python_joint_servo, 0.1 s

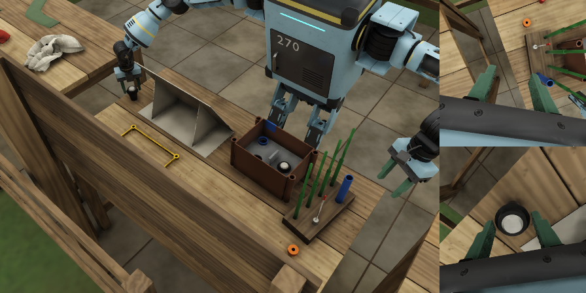R joints 83 66 -116 50 -66 52 -82, 392 -664 63, 0 -1 -100, -87 50 0, 57. L joints 104 85 -80 103 97 -85 -14, 428 485 386, 25 -16 -96, -53 -85 0, 53. Torso joints 495. Base. Camera 1146 498 1195, -50 -42 -76, -64 77 0
right.servo_j([1.450, 1.144, -2.017, 0.876, -1.146, 0.909, -1.430])
right.gripper.move(0.057)
left.servo_j([1.816, 1.489, -1.388, 1.794, 1.690, -1.476, -0.247])
left.gripper.move(0.053)
torso.move(0.495)
base.move(0.000, 0.000, 0.000)

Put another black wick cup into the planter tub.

right.servo_j([1.453, 1.149, -2.015, 0.877, -1.147, 0.911, -1.431])
right.gripper.move(0.038)
